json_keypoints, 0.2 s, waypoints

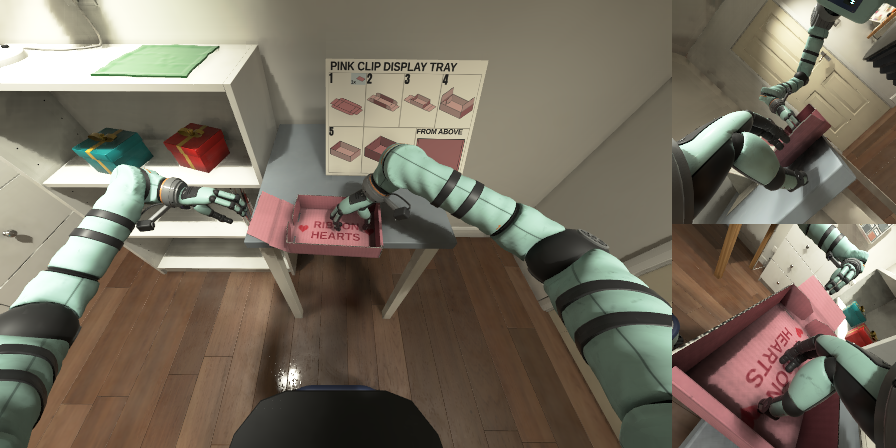R 535 -38 816, -1 -7 -100, 6 100 -7, 51, tips 13 7 104, 18 73 105, 3 70 105. L 534 240 858, -1 -60 -80, 2 80 -60, 42, tips 13 -12 105, 18 -67 105, 4 -66 105. Base. Head 0 39. Camera 198 2 1267, 61 0 -79, 0 -100 0
{"right": {"points": [536.2, -30.1, 935.8, 533.2, -73.9, 818.6, 537.8, -3.0, 813.6], "thumb": [13.1, 7.5, 104.5], "index": [18.2, 72.8, 105.3], "middle": [3.2, 69.7, 105.2]}, "left": {"points": [535.6, 313.0, 953.2, 534.6, 265.0, 839.0, 533.6, 215.8, 876.4], "thumb": [12.6, -12.0, 104.9], "index": [17.6, -66.5, 105.0], "middle": [3.6, -66.3, 105.2]}, "base": [0.0, 0.0, 0.000], "head": [0.001, 0.681]}

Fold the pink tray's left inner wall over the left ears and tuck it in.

{"right": {"points": [536.8, -30.2, 930.3, 533.6, -75.6, 813.8, 538.1, -5.5, 807.7], "thumb": [13.2, 7.6, 104.5], "index": [17.2, 67.6, 105.4], "middle": [3.6, 73.4, 106.1]}, "left": {"points": [537.7, 317.2, 934.5, 536.7, 270.3, 819.8, 535.7, 220.6, 856.9], "thumb": [12.7, -11.7, 104.9], "index": [17.6, -66.3, 105.1], "middle": [3.5, -65.9, 104.7]}, "base": [0.5, -0.1, 0.000]}
